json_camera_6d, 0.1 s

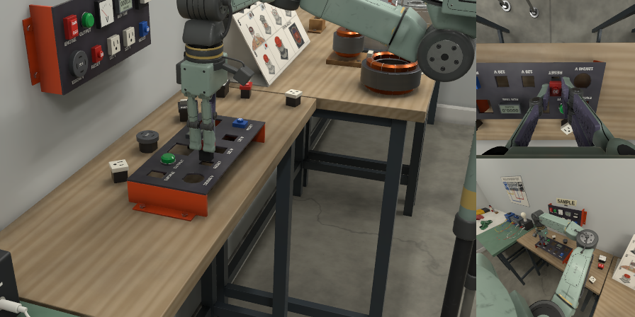R -57 -37 1150, -1 89 45, -35 42 -84, 20. Camera 578, 0 -89 -45
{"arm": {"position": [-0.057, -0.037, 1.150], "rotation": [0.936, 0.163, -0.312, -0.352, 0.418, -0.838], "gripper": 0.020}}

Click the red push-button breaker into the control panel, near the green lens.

{"arm": {"position": [-0.057, -0.035, 1.151], "rotation": [0.936, 0.163, -0.311, -0.351, 0.418, -0.838], "gripper": 0.009}}
